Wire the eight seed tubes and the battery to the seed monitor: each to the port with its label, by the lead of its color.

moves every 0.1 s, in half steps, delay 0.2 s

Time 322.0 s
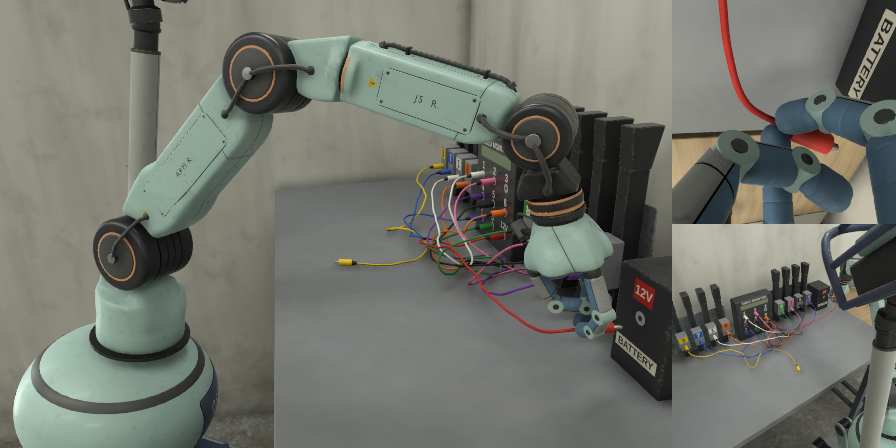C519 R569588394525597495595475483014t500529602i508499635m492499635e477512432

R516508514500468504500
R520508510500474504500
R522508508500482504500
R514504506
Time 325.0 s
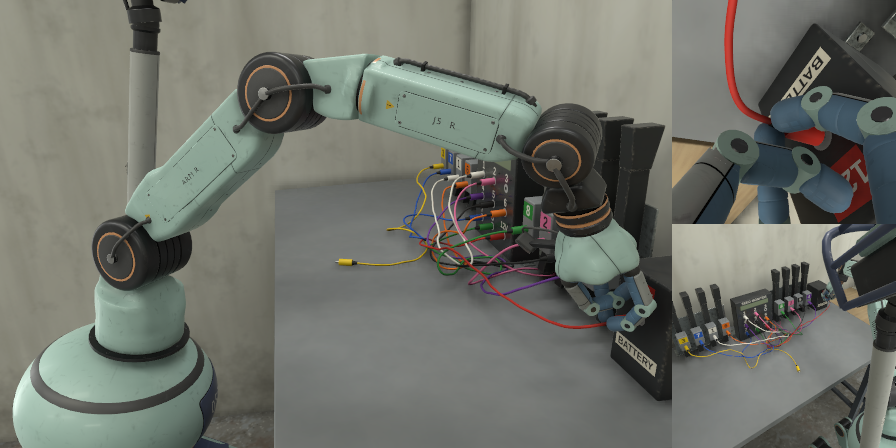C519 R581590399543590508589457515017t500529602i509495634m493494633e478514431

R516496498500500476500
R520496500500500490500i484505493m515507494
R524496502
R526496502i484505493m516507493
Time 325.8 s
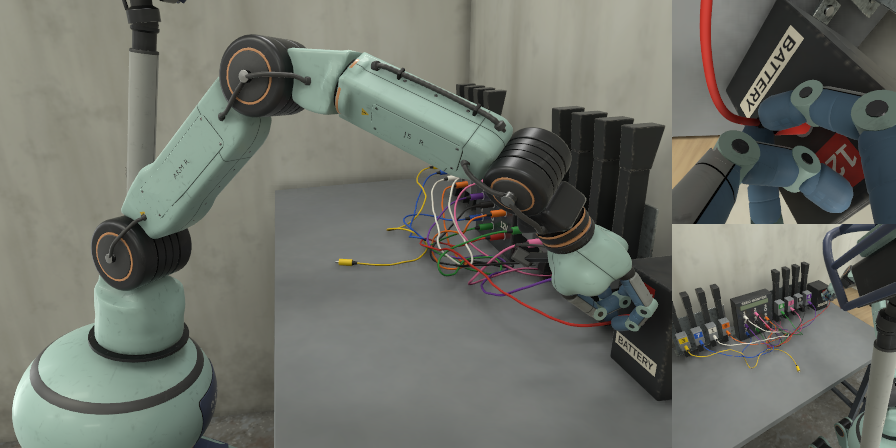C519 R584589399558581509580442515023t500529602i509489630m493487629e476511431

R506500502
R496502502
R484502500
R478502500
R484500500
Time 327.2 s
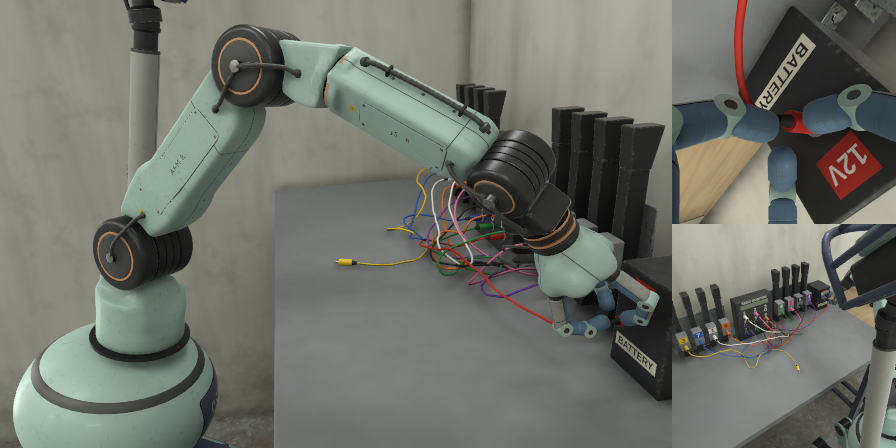C519 R580589398558581509579441515032t500481631i522513630m477514630e472508432

R496466498t500491502i497498502m503497502
R494462500t500499500
R494468500t500505499
R496478498t500506499
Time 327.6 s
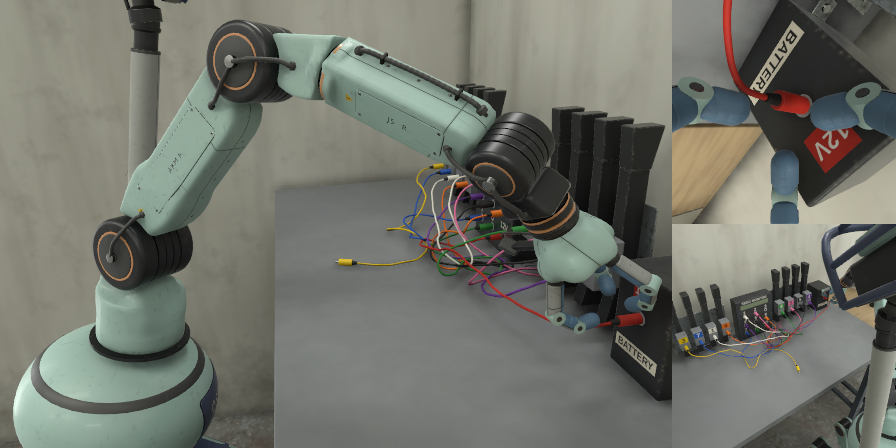C519 R579581398558581509579441515037t500470633i521512632m479512632e470506433

R498492500
R500498500t500502500
hold
R500500500
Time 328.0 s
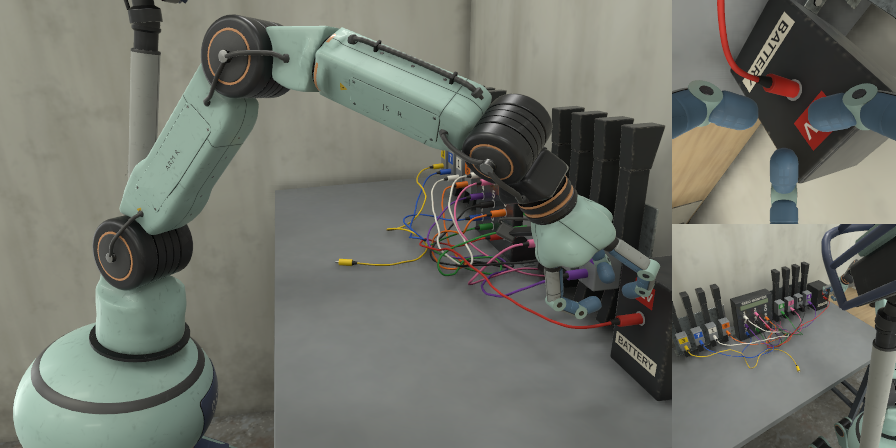C519 R579579398558581509579441515033t500476633i521512632m479512632e469505433

Rt500505503
Rt500520504
Rt500525496
Rt500531483
Rt500530474
Rt500526473
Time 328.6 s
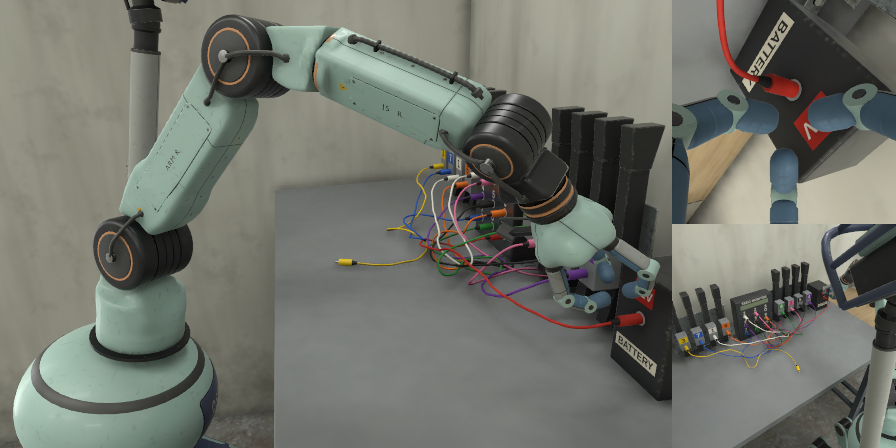C519 R579579398558581509579441515018t500497633i521512632m479512632e469505433

Rt500516482
hold
hold
hold
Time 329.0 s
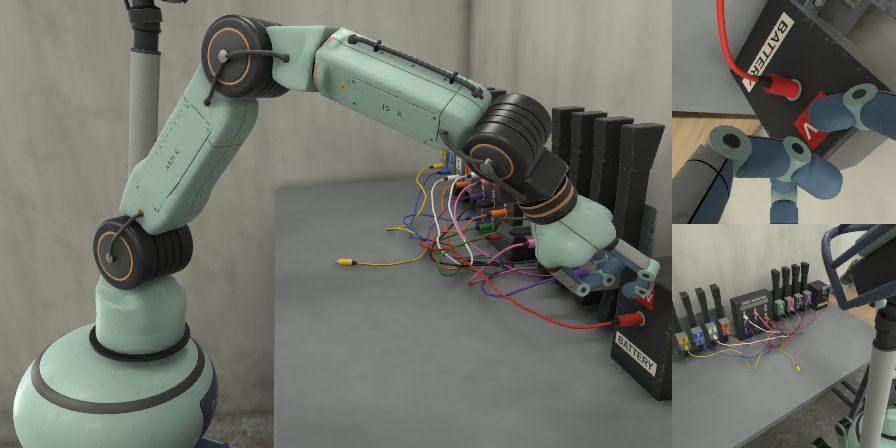C519 R579579398558581509579441515034t500527604i521512632m479512632e469505433

R468496503500498500500
R438494509500494500500
R432494521500478502500
R439498535500462506500
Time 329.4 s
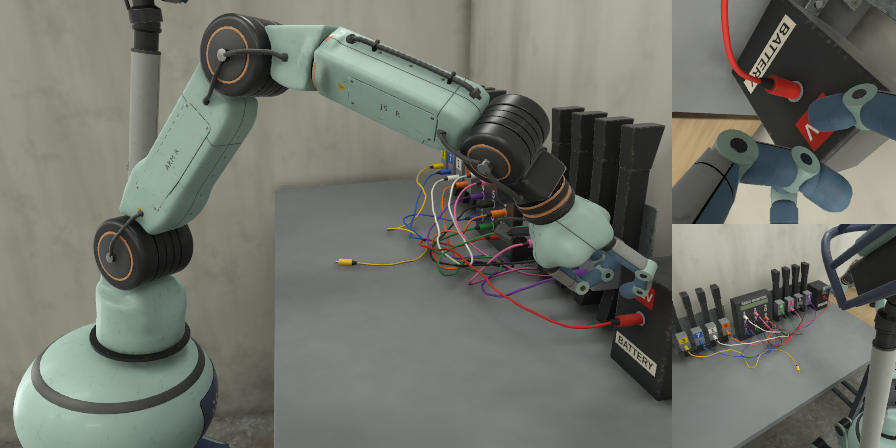C519 R574579399558581509579441515035t500528602i521512632m479512632e465501435

R443500553498450508500
R445500567498444506500
R447502577498440506500
R449502581498436508500
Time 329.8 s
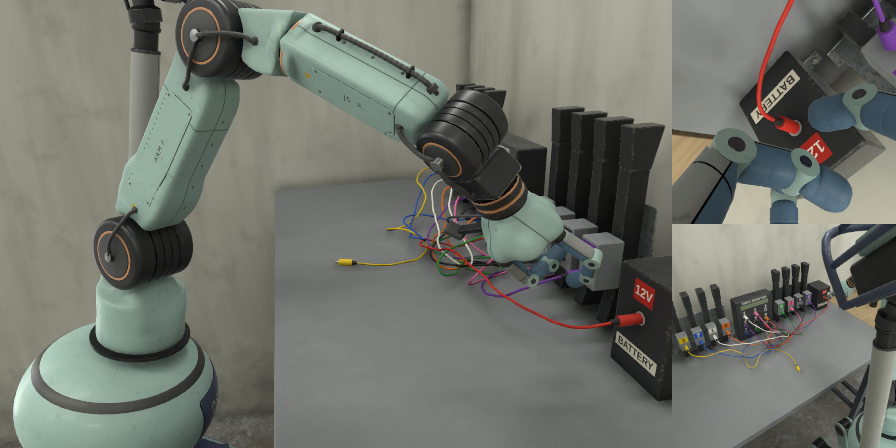C519 R560578408551583524573444539035t500528602i520512632m479512632e459497437

R451502581496436508500
R451502583496436506500
R449502585496436506500
R451502583496438506500
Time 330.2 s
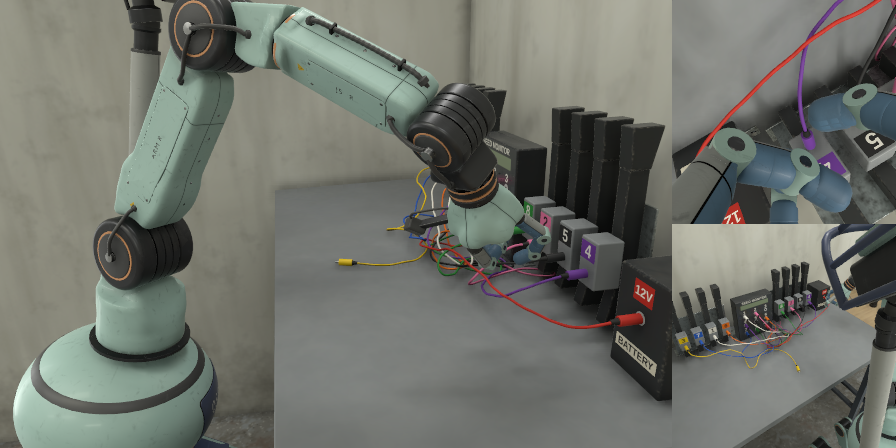C519 R548579426532585541549448569035t500528603i520512632m479512632e457496441

R451502585494438504500
R449502585494436504500
R451502585494436502500
R451502585494438502500
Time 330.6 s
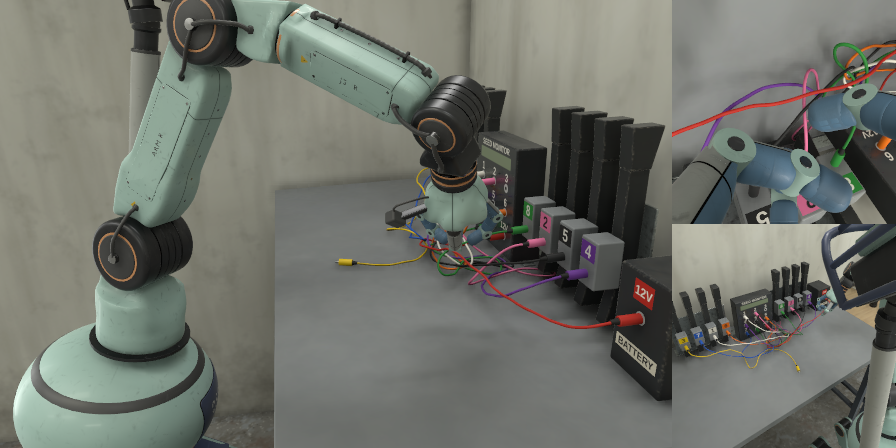C519 R536579444509588547513452587035t500528602i520512632m479512632e455494447

R451502585494438502500
R451500585496438500500
R451500585496438500500
R449502587494438498500
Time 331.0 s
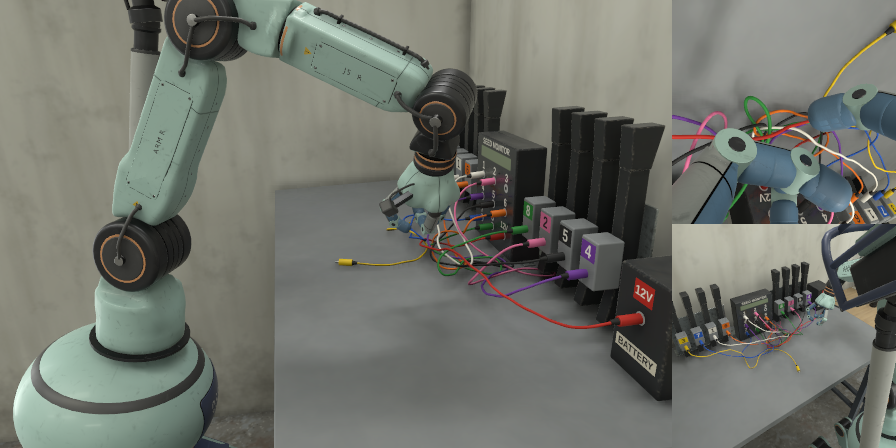C519 R524580463487590541472457586035t500528603i520512632m479512632e452492452

R451506587494438496500
R451510585496440498500
R453522579498440498500
R455534575498440496500
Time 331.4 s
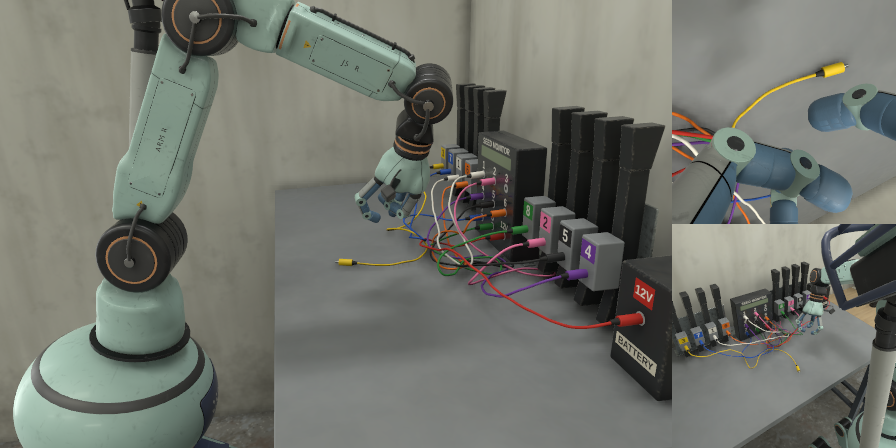C519 R512581481473592527435461565035t500528602i520512632m479512632e449491458

R463544563498446496500
R471550552498454496500
R479548538500468498500
R486538524500482498500
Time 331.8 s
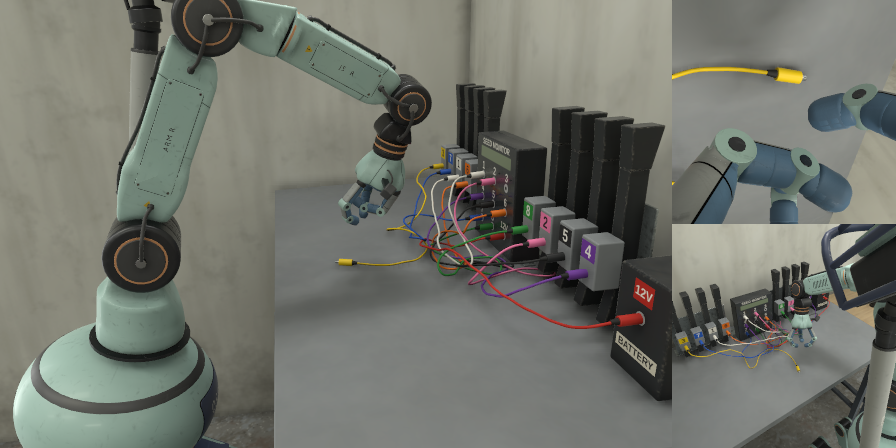C519 R503589496467594512412465532035t500528603i520512632m479512632e451492463

R492522512500492498500
R498506504
hold
hold
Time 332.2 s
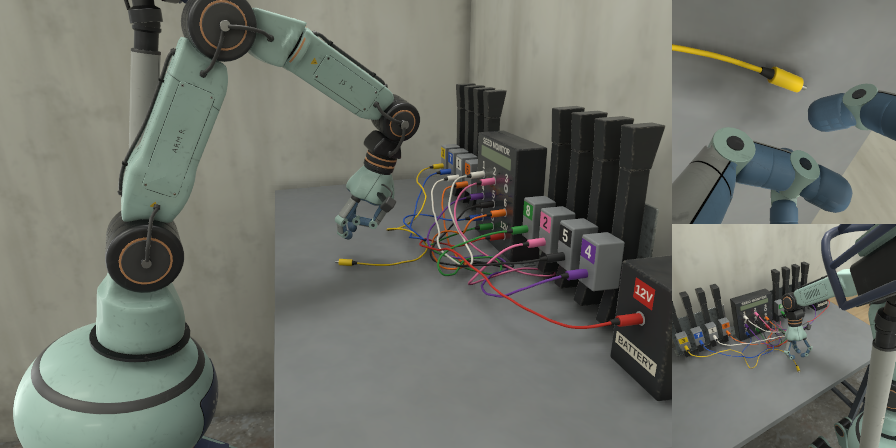C519 R500595500467594507408466521035t500528603i520512632m479512632e453493465

R500524498500502500500
R500548498500504500500
R502556498
R502552498502504500500
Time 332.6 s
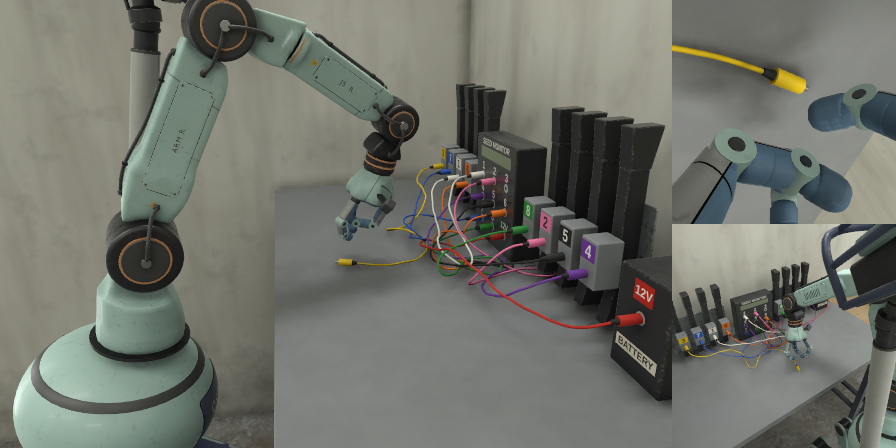C519 R500599500467594508408466522035t500528602i520512632m479512632e455494465

R500542498
R500530498
R502516500
hold
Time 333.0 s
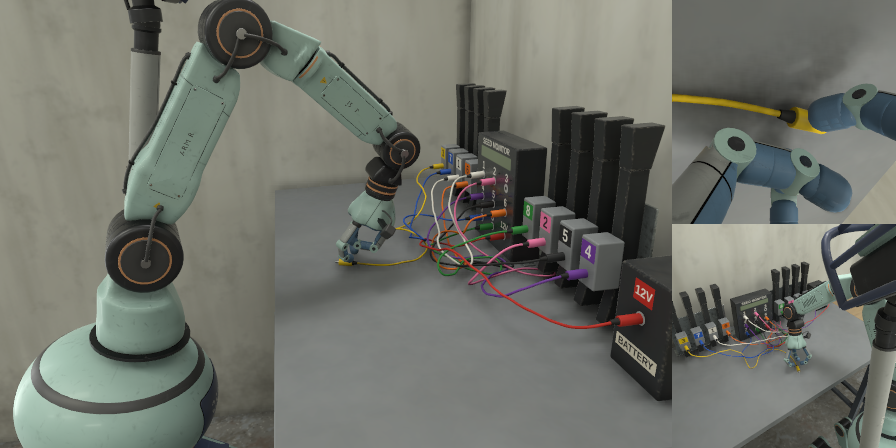C519 R500609499467594509409466524035t500528603i520512632m479512632e459497467

R500500500
hold
Ri490494503m510494503
Ri488493503m512493503
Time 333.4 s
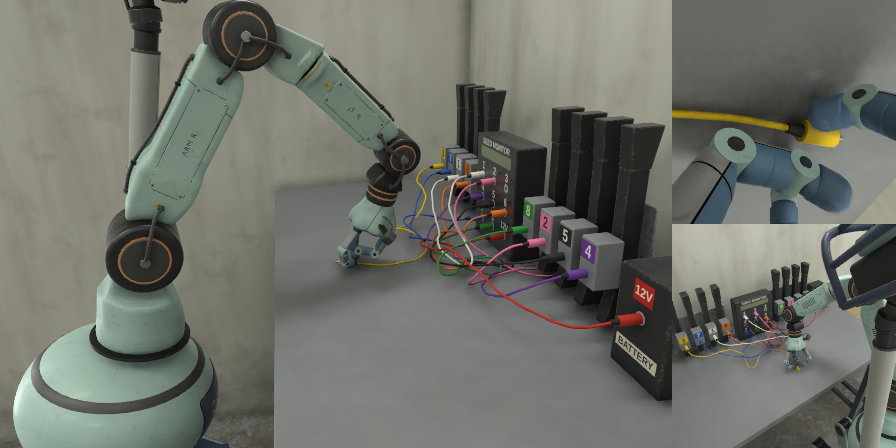C519 R500611500467594509409466524035t500528602i520512632m479512632e460497467

Ri486492499m514492499
Ri484490493m517491493
Ri483490490m517490490
Ri482491488m518491488
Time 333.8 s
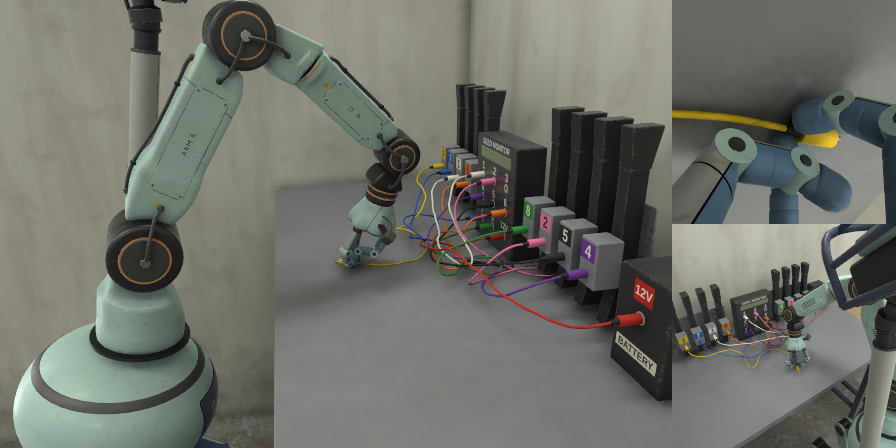C519 R500611499467594509409466524017t500528603i509505635m490505635e459497467

Ri482495489m517495489
Ri483498489m517498489
hold
hold
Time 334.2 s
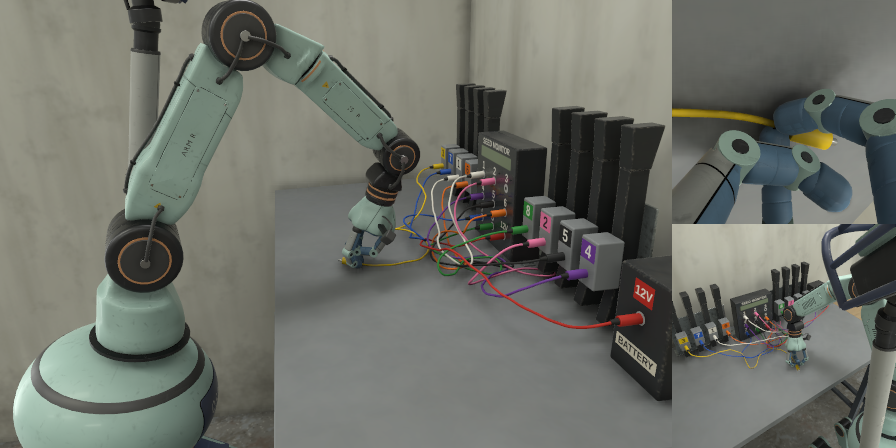C519 R500610499467594509409466524014t500528603i508498634m492498634e459497467

R502472500
R502444500500504500500
R502442500498520500500
R504452498498538500500
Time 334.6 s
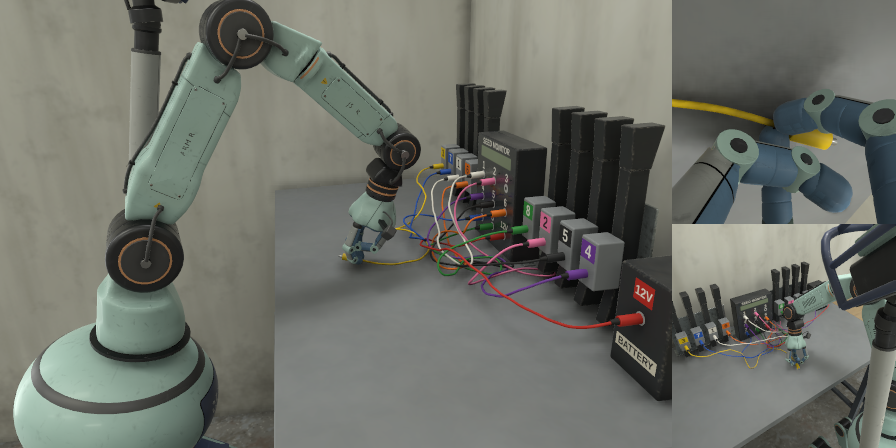C519 R501605500467594510409466525014t500528602i508498634m492498634e456495466

R508454498500550498500
R508452498500556498500
R512448500498560498500
R516448500498562498500
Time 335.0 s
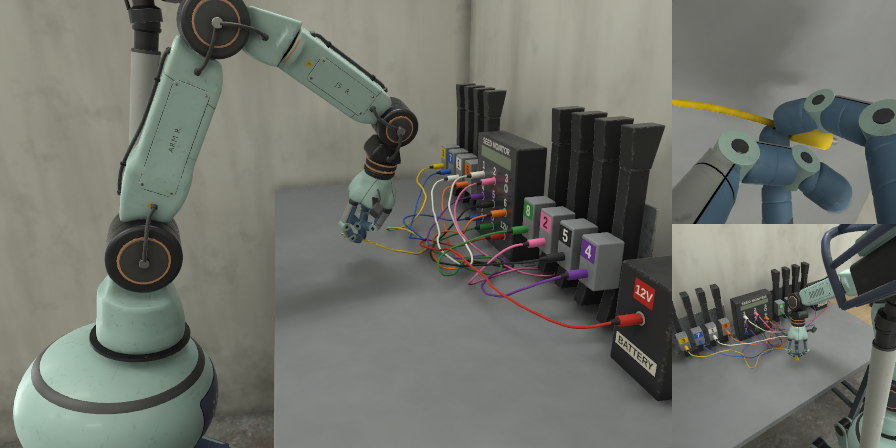C519 R502594499473594519423467555014t500528603i508498634m492498634e449491462

R522450500498562498500
R526454498498562498500
R534460499496562498500
R540466501496562500500
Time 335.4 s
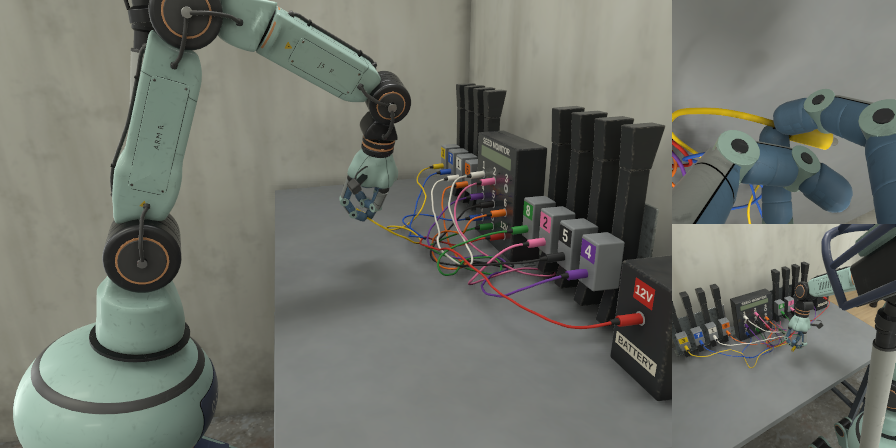C519 R507583500486595527456469584014t500528602i508498634m492498634e441488459

R546472503498562500500
R548476501498564500500
R550480501496564500500
R552486503496562500500
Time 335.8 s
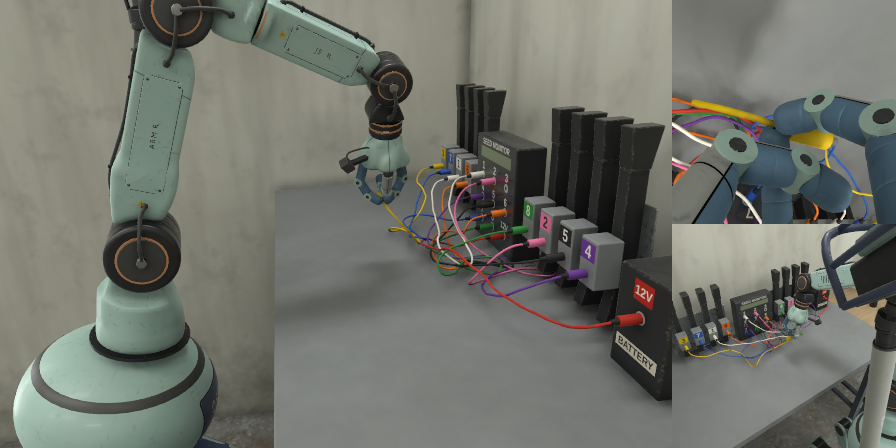C519 R517577500499596528500472596014t500528603i508498634m492498634e440487458

R554488503496562500500
R554490503498564500500
R552490503498564500500
R554490503498564500500
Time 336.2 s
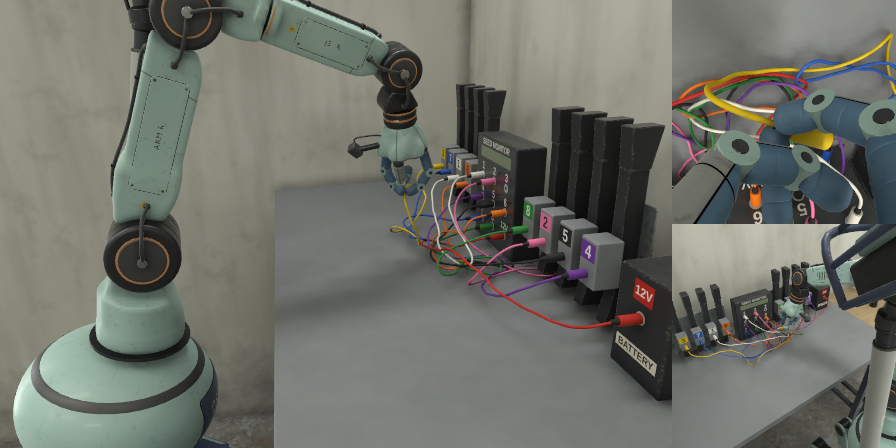C519 R529574501510597523543474586014t500528603i508498634m492498634e444489460

R554492503498562500500
R554494501498562502500
R554496501498562502500
R552500503498560502500
